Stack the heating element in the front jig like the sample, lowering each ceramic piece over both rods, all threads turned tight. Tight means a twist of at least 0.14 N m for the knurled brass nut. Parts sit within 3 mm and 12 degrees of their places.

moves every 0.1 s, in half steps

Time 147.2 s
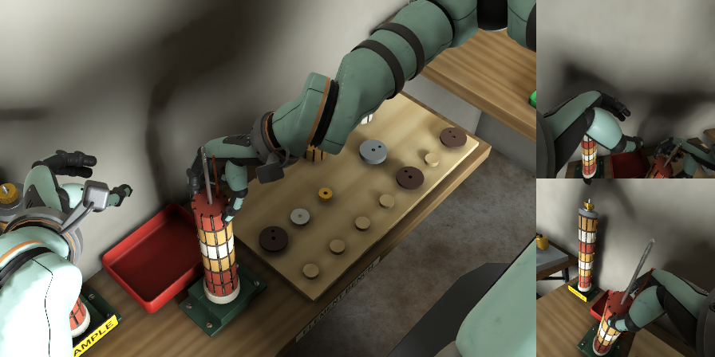C552 R478678380472590466422499562025t513513604i512564605m505537553e566637429 L455641361551557564578500437040t513487604i518435605m504434605e462667264

Re521612462
Re519616448
Re515612433
Re509606418
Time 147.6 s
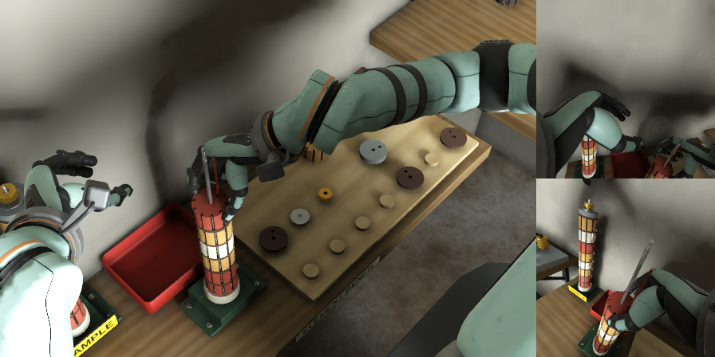C552 R478678380472589465422499562025t513513604i512564605m505537553e569662418 L455641361551557564578500437040t513487604i518435605m504434605e462667264

Re504596404
Re498584393
Re493568386
R502498498e494538423
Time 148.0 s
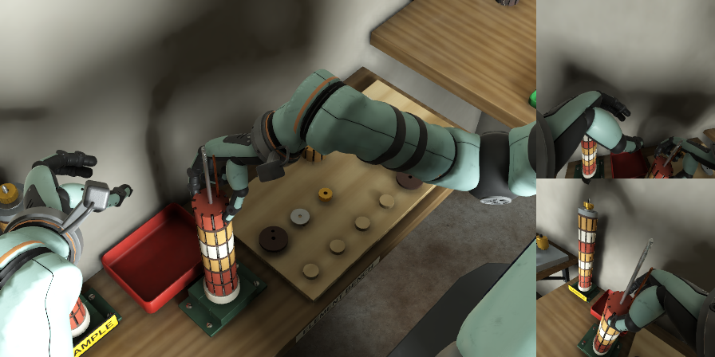C552 R478678380472589465422499562025t513513604i512564605m505537553e569680395 L455641361551557564578500437040t513487604i518435605m504434605e462667264

Re498510471
hold
hold
R502496500500500500500
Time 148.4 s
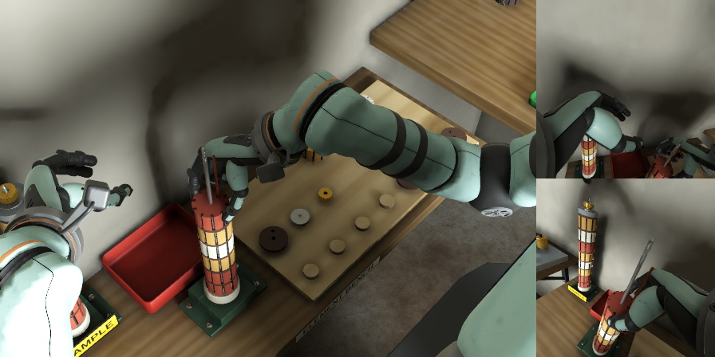C552 R478678380471589466422499563025t513513604i512564605m505537553e569682392 L455641361551557564578500437040t513487604i518435605m504434605e462667264

Rt500510499i501490499
R502498498t500502500i500498500e501496510
Rt500499500i500501500e502494518
Rt500499500i500501500e501492520
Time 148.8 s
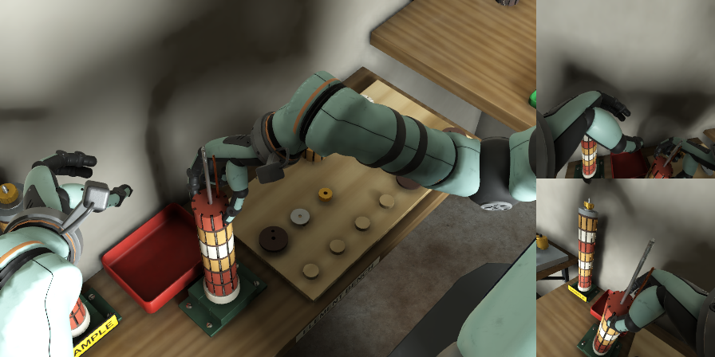C552 R478678380472590466422499563028t513511605i512566606m505537553e569681394 L455641361551557564578500437040t513487604i518435605m504434605e462667264

R509496507t500498500i500502500e507490527
R521496523t500497500i500502500e519490537
R533504539498498500500t500495500i500505500m500499503e538498537
R543520554496492501500t500497500m500499506
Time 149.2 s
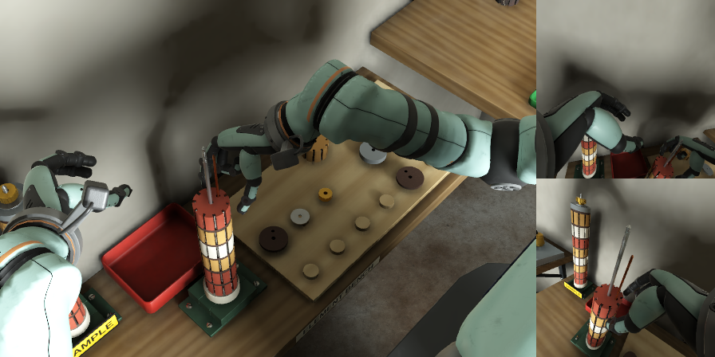C552 R482679384472589465422500562032t513508605i512569606m505537553e574680400 L455641361551557564578500437040t513487604i518435605m504434605e462667264

R545538560494482503500m500499506
R536560551492474503500m500500505
R525574542489470505500m500500504
R521578539487468504500t500501500
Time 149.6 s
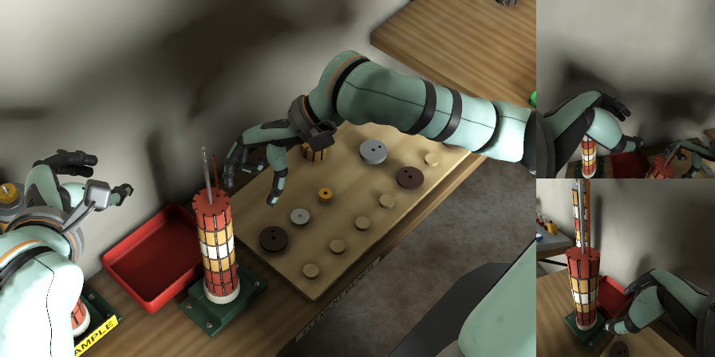C552 R489691396477586455412501547034t513507605i512571606m505536560e589681407 L455641361551557564578500437040t513487604i518435605m504434605e462667264

R521578537487466504500e531500510
R521578537487466504500e516500504
R521578537489468505500m500500501
R520574535489470505500
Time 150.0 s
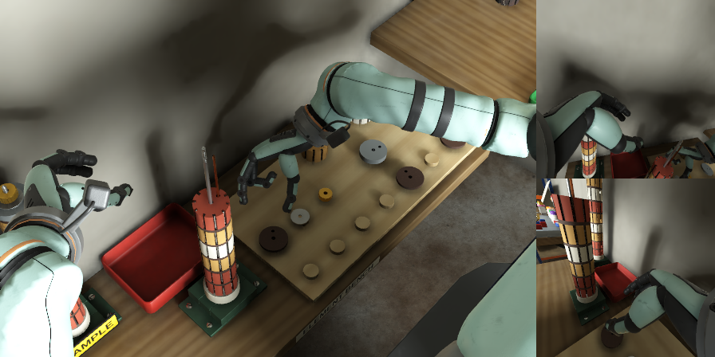C552 R494709404487580442403502523034t513507605i512571606m505536562e594680409 L455641361551557564578500437040t513487604i518435605m504434605e462667264

R518564529491472505500
R514546520494480503500
R509526511498488502500
R505510505500494502500
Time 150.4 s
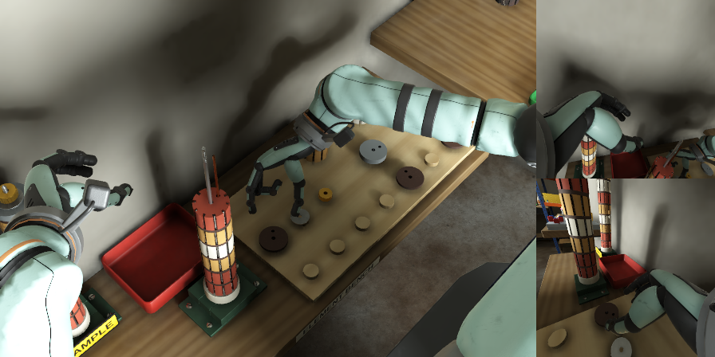C552 R497721409495577436400500508034t513508605i512571606m505536562e590680409 L455641362551557564578500437040t513487604i518435605m504434605e462667264

hold
hold
R500496498
hold
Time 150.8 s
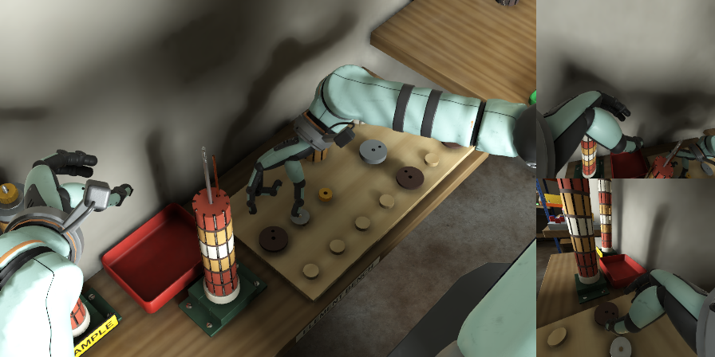C552 R497721409495577436400499507034t513508605i512571606m505536562e589680409 L455641361551557564578500437040t513487604i518435605m504434605e462667264

hold
hold
R500504486
R499514474
R500526472
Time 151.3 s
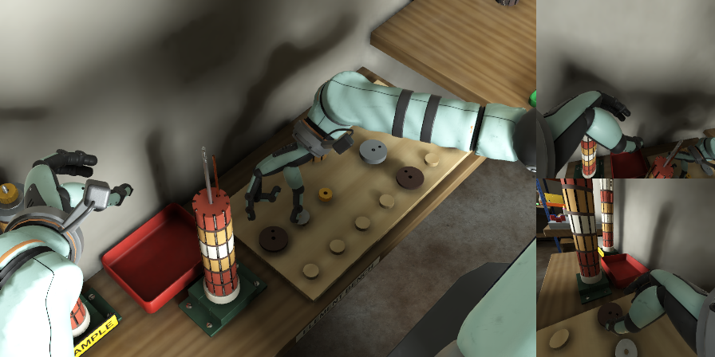C552 R497722407495577436400499507034t513508605i512571606m505536562e589681407 L455641362551557564578500437040t513487604i518435605m504434605e462667264

R499534476
R500530486
R501522496
R502510498
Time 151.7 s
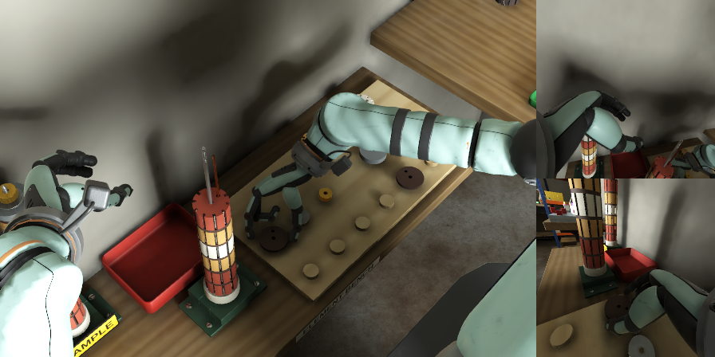C552 R496729403495576436400499507034t513508605i512571606m505536562e588683404 L455641361551557564578500437040t513487604i518435605m504434605e462667264

hold
hold
Rt500502500i501498500
Rt500508500i501493500
Rt500503500i500495500
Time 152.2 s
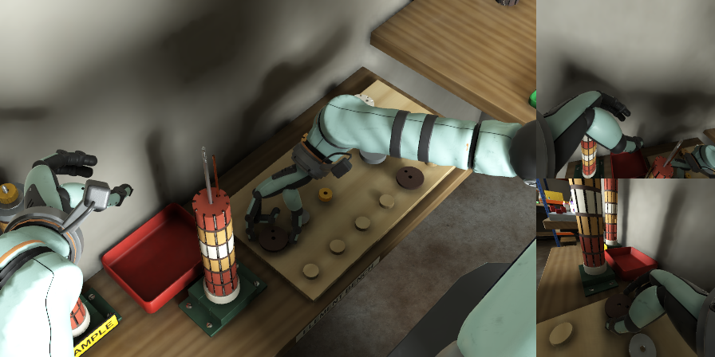C552 R496730402495577436400499507032t513508605i513570606m505536562e588683404 L455641361551557564578500437040t513487604i518435605m504434605e462667264

Rt500505500i500496500m500500499
Rt500511498i500490498m500500498
Rt501518497i502484497m500500497
R502492500t501516497m500500497
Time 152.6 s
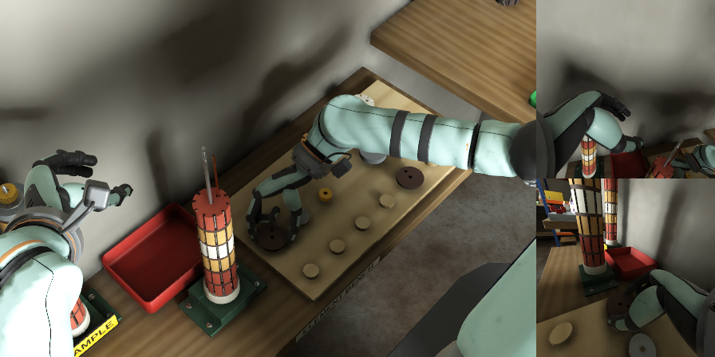C552 R496730402495577436400499507024t513514604i513565605m505536561e588683404 L455641361551557564578500437040t513487604i518435605m504434605e462667264

R502474500t501517497i502484497m500500497
R500450498m500500497
R501422496500506500500
R499402494500514500500m500500497
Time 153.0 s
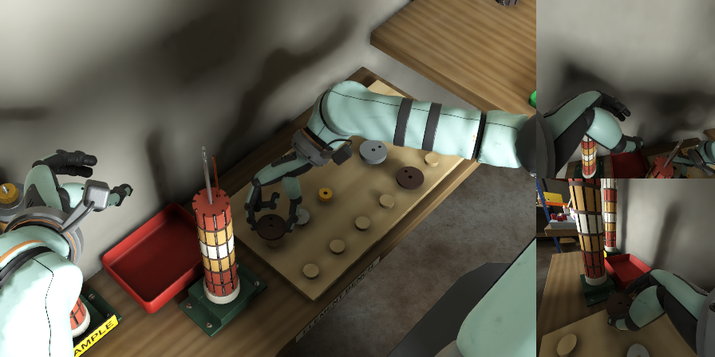C552 R496720402494577436400499509023t513514604i513565605m505536557e591681407 L455641361551557564578500437040t513487604i518435605m504434605e462667264

R497396490498522500500e528490518
R496396487498528500500e523492513
R496394485498532500500m500501498e514492514
R494394485498534502500
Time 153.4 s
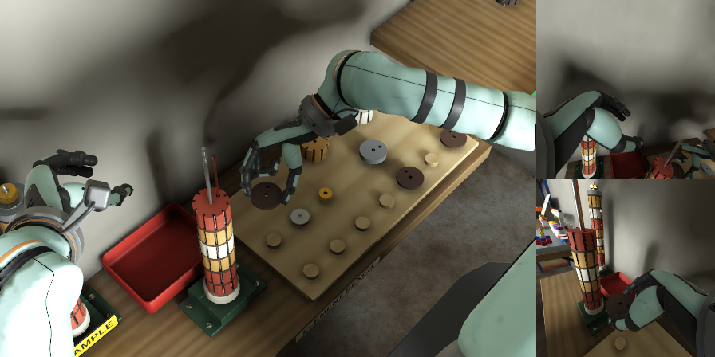C552 R495697400481577439404500529024t513514604i513565605m505536555e596679411 L455641361551557564578500437040t513487604i518435605m504434605e462667264

R494396485500534502500
R494396485500532500500
R494394485498532500500e468482514
R494396483498534502500
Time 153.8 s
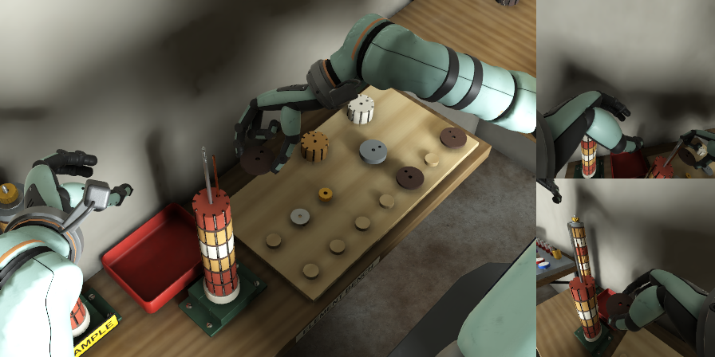C552 R492674397466577446415499552024t513514604i513565605m505537553e593676414 L455641362551557564578500437040t513487604i518435605m504434605e462667264

R492396483498534502500
R492396481498532500500
R487400476500532500500
R478412467500528500500
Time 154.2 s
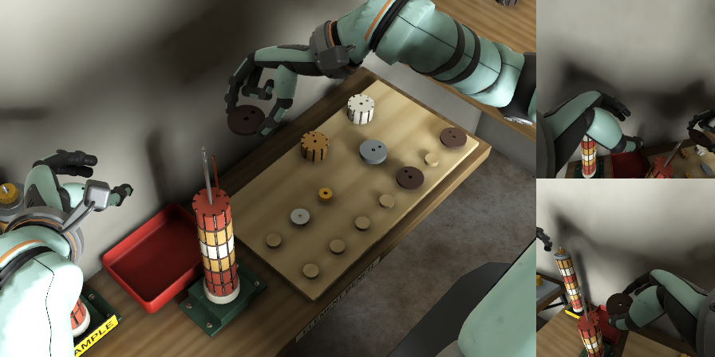C552 R490654394455577454429499570024t513514604i513565605m505537553e579666419 L455641361551557564578500437040t513487604i518435605m504434605e462667264

R463448447498518500500e413466485
R452484435500508500500
R462504449
R480512469
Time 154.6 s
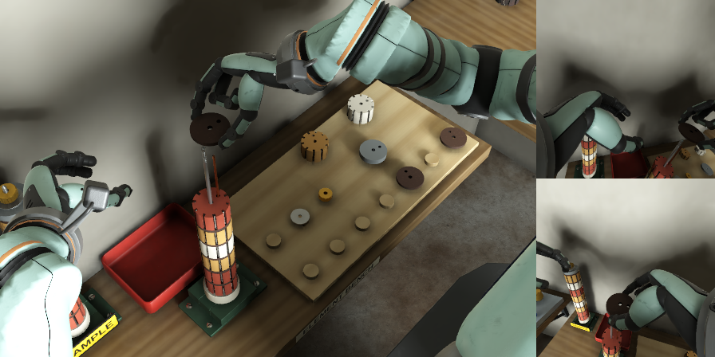C552 R480646382450577460437499578024t513514604i513565605m505537553e563661414 L455641361551557564578500437040t513487604i518435605m504434605e462667264

R494510487
hold
hold
hold
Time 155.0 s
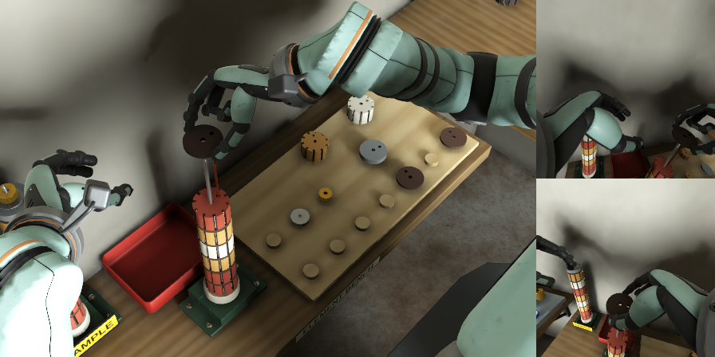C552 R479648380450577460437499578024t513514604i513565605m505537553e562662413 L455641361551557564578500437040t513487604i518435605m504434605e462667264

hold
hold
hold
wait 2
R502496498500502500500
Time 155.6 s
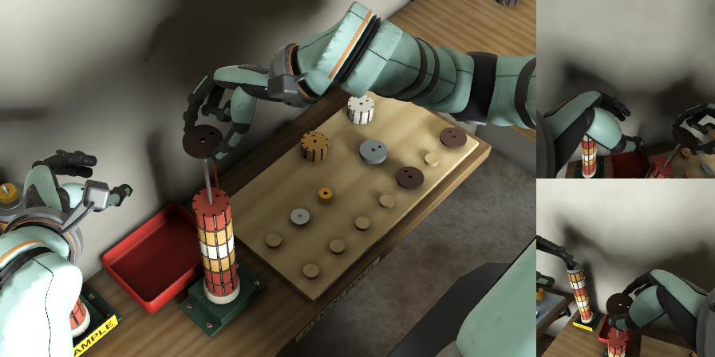C552 R479648380450577460437499578024t513514604i513565605m505537553e563662413 L455641361551557564578500437040t513487604i518435605m504434605e462667264

R502498498498504500500t503517497m500501499
R502502498
R504506501500502500500
R504508501
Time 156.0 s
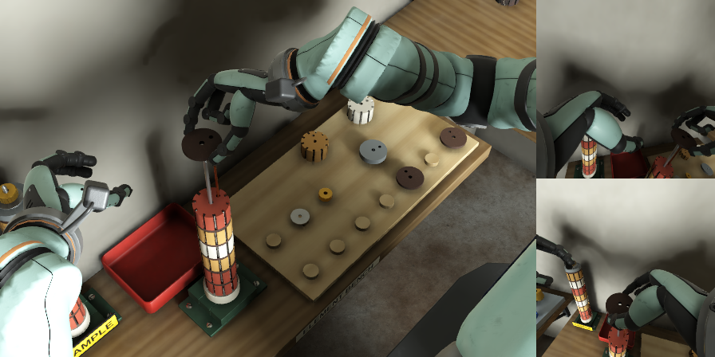C552 R479649380449577461439500579024t514515605i513565605m505538553e563663412 L455641361551557564578500437040t513487604i518435605m504434605e462667264

R504508501
R502506500
R502502498t500517497
hold
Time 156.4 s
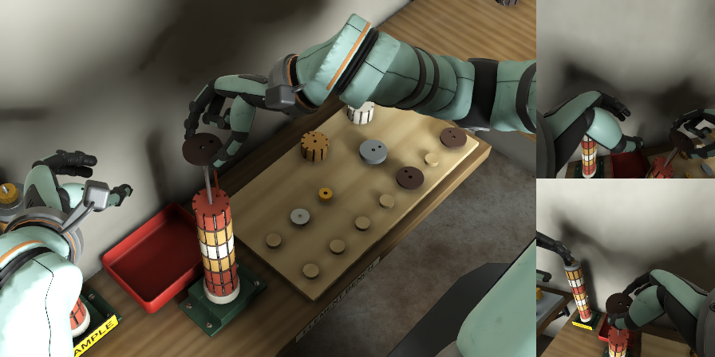C552 R479651380449577461439500579024t514515605i513565605m505538553e563664412 L455641361551557564578500437040t513487604i518435605m504434605e462667264

hold
R504500501
R504510501
R504522501
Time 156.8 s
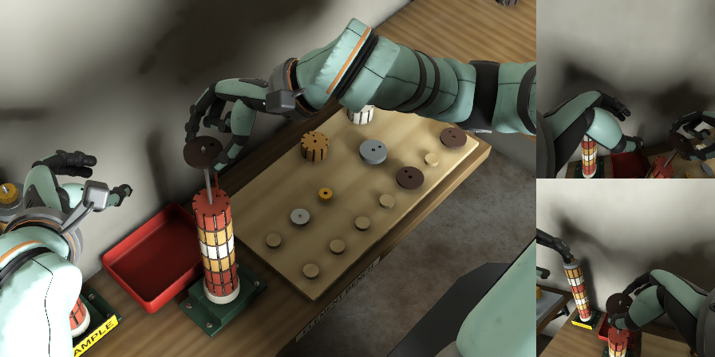C552 R479653380449577461439500579024t514515605i513565605m505538553e564665412 L455641361551557564578500437040t513487604i518435605m504434605e462667264

R502526500
R502530500
R504552501
R504572499
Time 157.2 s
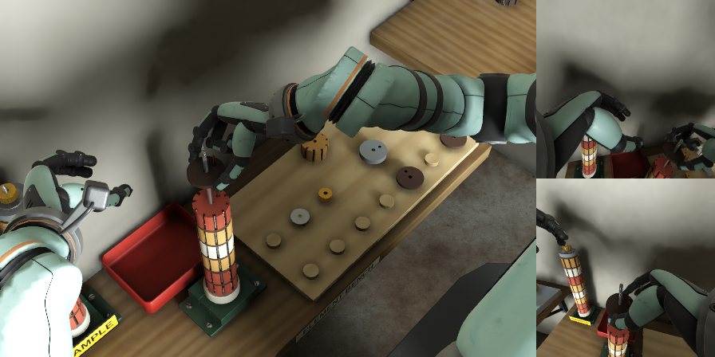C552 R479661380449577461439500579024t514515605i513565605m505538553e569669411 L455641361551557564578500437040t513487604i518435605m504434605e462667264

R502568498
R502554500
R504536501
R502520500
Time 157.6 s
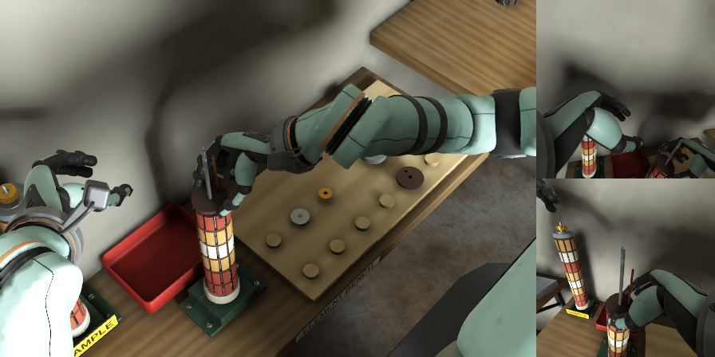C552 R479675380449577461439500579024t514515605i513565605m505538553e575674409 L455641361551557564578500437040t513487604i518435605m504434605e462667264

hold
hold
hold
R502500500t500513498i501487498e499494506
Rt500504500i500496500
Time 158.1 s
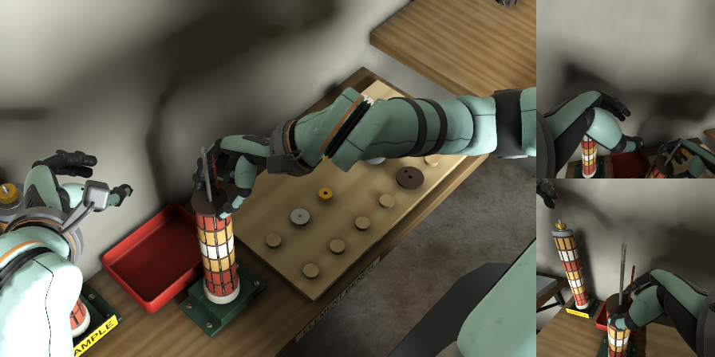C552 R478675380449577461439500579024t514515605i513565605m505538553e576674409 L455641361551557564578500437040t513487604i518435605m504434605e462667264

Rt500499500i500501500
R506498503t500499500i500501500
R521496513t500498500i500502500
R537498527t500498500i500502500
